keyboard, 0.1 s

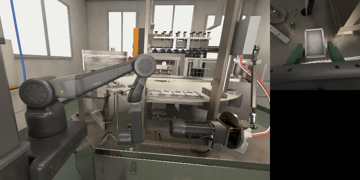R -20 551 726, 10 72 69, 99 0 -14, 60. Camera 574, 1 23 97, 100 -3 0

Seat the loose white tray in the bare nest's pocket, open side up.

> x1
